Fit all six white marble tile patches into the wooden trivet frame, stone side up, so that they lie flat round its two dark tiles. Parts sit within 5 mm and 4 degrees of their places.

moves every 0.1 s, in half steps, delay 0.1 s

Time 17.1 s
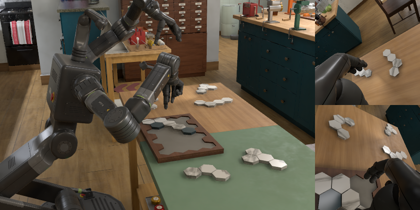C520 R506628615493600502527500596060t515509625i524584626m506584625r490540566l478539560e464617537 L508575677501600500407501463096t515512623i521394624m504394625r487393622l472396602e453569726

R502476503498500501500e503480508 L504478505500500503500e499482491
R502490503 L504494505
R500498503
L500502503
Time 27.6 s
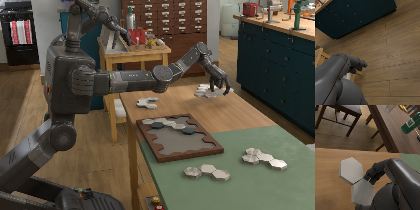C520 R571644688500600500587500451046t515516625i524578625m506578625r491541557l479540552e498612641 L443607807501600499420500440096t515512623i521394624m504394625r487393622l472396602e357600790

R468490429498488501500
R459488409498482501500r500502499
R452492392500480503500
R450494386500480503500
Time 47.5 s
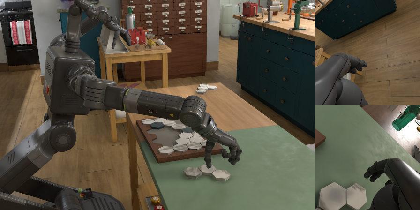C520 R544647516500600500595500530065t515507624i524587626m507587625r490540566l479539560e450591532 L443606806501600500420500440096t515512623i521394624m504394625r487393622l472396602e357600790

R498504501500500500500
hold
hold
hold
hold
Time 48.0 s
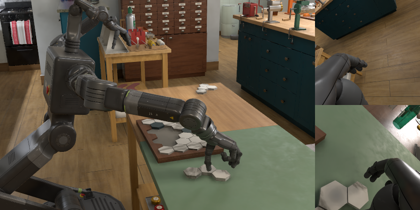C520 R544649516500600500595500530065t515507624i524587626m507587625r490540566l479539560e450592532 L443606806501600500420500440096t515512623i521394624m504394625r487393622l472396602e357600790

R501498502
hold
R501500502
hold
hold
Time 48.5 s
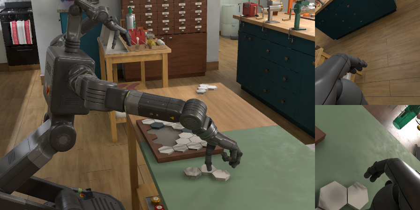C520 R545649516500600500595500530065t515507624i524587626m507587625r490540566l479539560e451592532 L443606806501600500420500440096t515512623i521394624m504394625r487393622l472396602e357600790

hold
R498508501499500498500
R500518503t500502500i500498500m500498500
R500524503t500504500i500499500
R501524502t500512500i499495500m500495500r500500498l500501498
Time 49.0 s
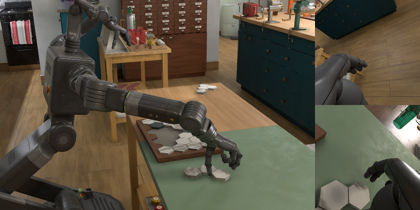C520 R545652516500600500595500530063t515508624i524586626m507586625r490540566l479539560e451593532 L443606806501600500420500440096t515512623i521394624m504394625r487393622l472396602e357600790

R500520500t500502500i500499500m500499500r499500500l500501500
R498514501t500498500r500500501
R498506501r500500501l500500501
hold
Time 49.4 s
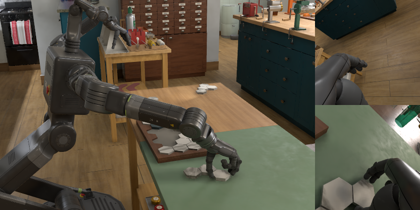C520 R545656516500600500595500530057t515512624i524584626m506584625r490540566l479540559e451594532 L443606806501600500420500440096t515512623i521394624m504394625r487393622l472396602e357600790

hold
Rt500503500i500498500m500497500
Rt500509500i500492500m500492500
Rt500512500i500489500m500488500
Rt500503500i500499500m500499500
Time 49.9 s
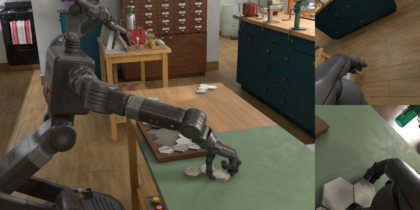C520 R545656516500600500595500530051t515514625i524580626m507580625r490540566l479539560e451594532 L443606806501600500420500440096t515512623i521394624m504394625r487393622l472396602e357600790

Rt501513498i499495499m500495498r500500498l500500498
Rt502527494i499490498m499490497r500500497
R500496500t502533491i498485497m499485496r500500497l501500497
R500488500t502531492r500500497
R498476501t503532491i499482497m500482495r500500497l501501498
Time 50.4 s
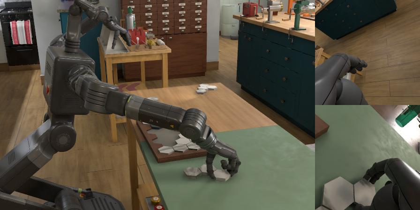C520 R545656516500600500595500530047t515517624i523579625m506579625r490540563l479539557e451594532 L443606806501600500420500440096t515512623i521394624m504394625r487393622l472396602e357600790

R498456501i499482497r500500497l501500498
R498442501r500500497l500500498
R498446501t502533491m499483496l500500498
R500458503r500501497l500500498
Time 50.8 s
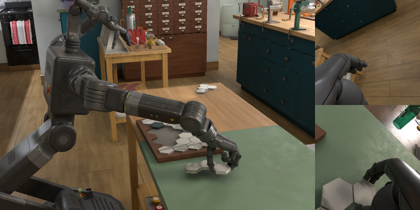C520 R545649516501600500595500530046t515517624i524578625m507578625r490540560l479540555e450592532 L443606806501600500420500440096t515512623i521394624m504394625r487393622l472396602e357600790

R498476501
Rt503534490i499484497l500501498
R498496501
Rr499501499
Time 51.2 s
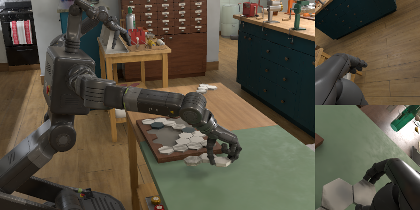C520 R545644516501600500595500530046t515517625i524578625m506578625r490541557l479540552e450591532 L443606806501600500420500440096t515512623i521394624m504394625r487393622l472396602e357600790

B500500499
B500501493
Rr500501499l500501499 B499503481
B498505468
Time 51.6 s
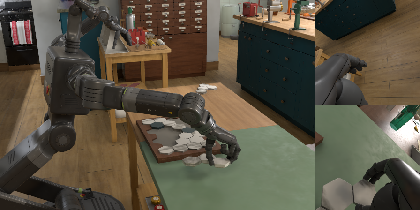C520 R541644512500600500596500527046t515517625i524578625m506578625r490542557l478541551e447591531 L447606805501600500419500442096t515512623i521394624m504394625r487393622l472396602e360600791

B497507456
B497508445
B496509436
B496511430
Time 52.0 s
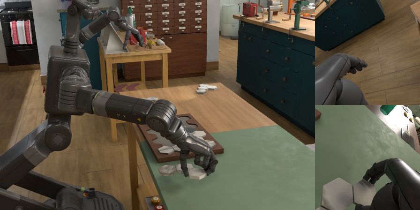C520 R514644492500600500599500512046t515517625i524578625m506578625r490542556l478542551e424591525 L468606796500600499411500455096t515512623i521394624m504394625r487393622l472396602e380600796

B496512427
B496511426
B496511426
B496511430
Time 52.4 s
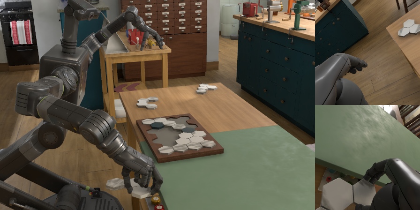C520 R472643472501600500599499489046t515517625i524578625m506578625r490542556l478542551e391591524 L494606779500600499403500476096t515512623i521394624m504394625r487393622l472396602e409600798

B497510436
B497508446
B498506456
B498505468
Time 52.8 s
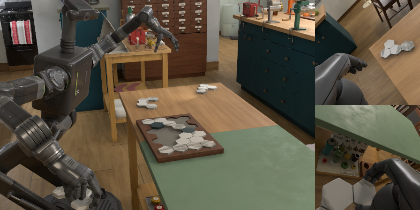C520 R437643463501600500596499473046t515517625i524578625m506578625r490542556l478542551e366591528 L511606762500600499400500493096t515512623i521394624m504394625r487393622l472396602e430600795

B499503480
hold
hold
R501498502501500502500
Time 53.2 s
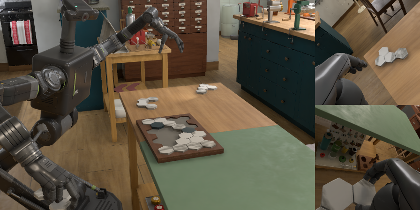C520 R430644462501600500595499469046t515517625i524578625m506578625r490542556l478542551e362591530 L514606758500600499400500497096t515512623i521394624m504394625r487393622l472396602e435600794

hold
hold
R508492519500490500500
R521488539500478500500
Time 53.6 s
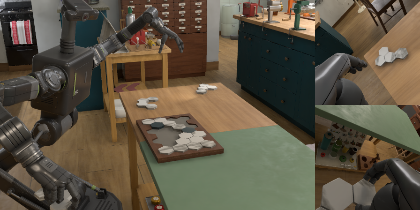C520 R430644462500600500595500470046t515517625i524578625m506578625r490542556l478542551e362591530 L514606758500600499400500497096t515512623i521394624m504394625r487393622l472396602e435600794

R533486563498464501500
R544486582498454501500
R550490597500444503500
R554492602501440502500
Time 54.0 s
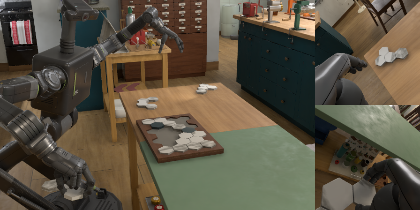C520 R438642477499600499600500498046t515517625i524578625m506578625r490542556l478542551e361591530 L514606758500600499400500497096t515512623i521394624m504394625r487393622l472396602e435600794

R554496602501440502500
R557498602501440502500
R557498607501438502500
R556498605502438503500
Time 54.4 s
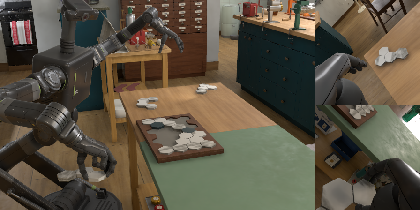C520 R450642498499600498591502542046t515517625i524578625m506578625r490542556l478542551e365597528 L514606758500600499400500497096t515512623i521394624m504394625r487393622l472396602e435600794

R556498605501438504500
R557496602500440503500
R556494605500440503500
R555496603501440504500
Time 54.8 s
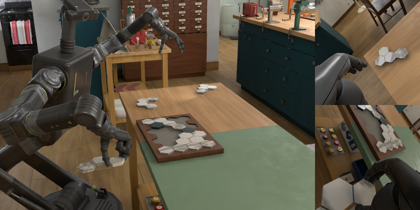C520 R463641523498600497558504581046t515517625i524578625m506578625r490542556l478542551e385617527 L515606758500600499400500497096t515512623i521394624m504394625r487393622l472396602e435600794

R555498603501440504500
R555496603501440504500e600512519
R555496603501440504500e593488519
R555496603502438503500e594476524
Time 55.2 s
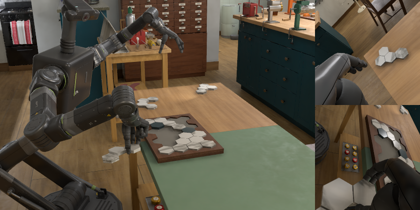C520 R474642542497600496522505597046t515517625i524578625m506578625r490542556l478542551e402622530 L515607758500600499400500497096t515512623i521394624m504394625r487393622l472396602e435600794

R554496602502440503500e594474531
R554496602501440504500e598468540
R553496605501440504500e600462549
R554496602501440504500e598456560
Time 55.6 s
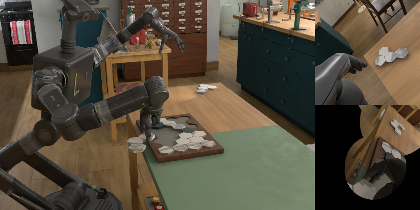C520 R486642564496600495477504597046t515517625i524578625m506578625r490542556l478542551e422616536 L515607758500600499400500497096t515512623i521394624m504394625r487393622l472396602e435600794

R553500600502442503500e598452570
R550502597502444503500e593452581
R539514575500456503500e572464572
R527526554500468500500e550476555
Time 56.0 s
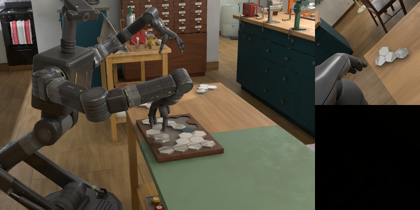C520 R497642586495600494439501579046t515517625i524578625m506578625r490542556l478542551e443607551 L515607758500600499400500497096t515512623i521394624m504394625r487393622l472396602e434600794

R513528525500484500500e524488530
R502518506500494500500e508494511
R498508497e502500503
Re501500502
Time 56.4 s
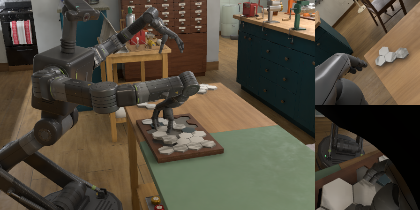C520 R500648591495600494430501572046t515517625i524578625m506578625r490542556l478542551e449603559 L515607758500600499400500497096t515512623i521394624m504394625r487393622l472396602e435600794

R497498500
hold
hold
R498500497
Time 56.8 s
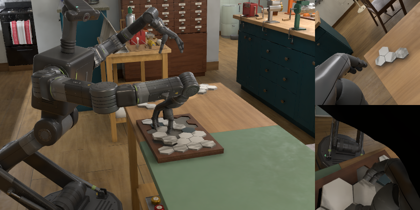C520 R500648591495600494430501572046t515517625i524578625m506578625r490542556l478542551e449603558 L515607758500600499400500497096t515512623i521394624m504394625r487393622l472396602e435600794

R495502496
R495504496497500500500
R496506498
R499506498
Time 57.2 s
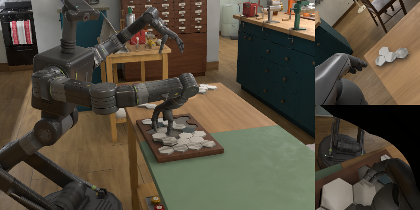C520 R500650590495600493430502572046t515517625i524578625m506578625r490542556l478542551e449604558 L515607758500600499400500497096t515512623i521394624m504394625r487393622l472396602e435600794

R499506498
R497506500
R497506500
R497504500
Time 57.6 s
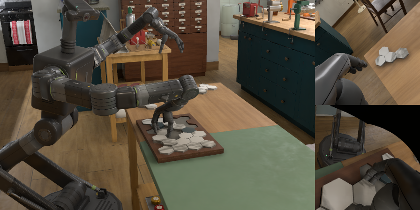C520 R500652590495600493430502572046t515517625i524578625m506578625r490542556l478542551e449605558 L515607758500600499400500497096t515512623i521394624m504394625r487393622l472396602e435600794

R497502500
R497500500
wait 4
R496498498500500500500
R495498496
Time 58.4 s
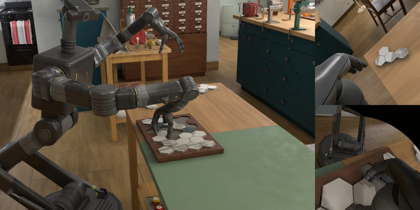C520 R500652590495600493430502572046t515517625i524578625m506578625r490542556l478542551e449606558 L515607758500600499400500497096t515512623i521394624m504394625r487393622l472396602e435600794

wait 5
R499500498
R499502498t501526494i498488498m500488498
Rt500509499i499496500m500496500
Rt500499500i500501500m500501500
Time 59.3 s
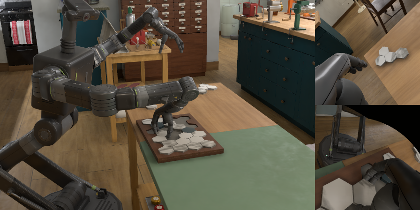C520 R499653590495600493430501572046t515517625i524578625m506578625r490542556l478542551e449606558 L515607758500600499400500497096t515512623i521394624m504394625r487393622l472396602e435600794

Rt500499500i501501500
Rt500499500i501502500m500502500
Rt500499500i500503500m500503501
Rt500494500i500505500m500507501r500499501l500499501
Rt500493499i500505500m500510501r500497503
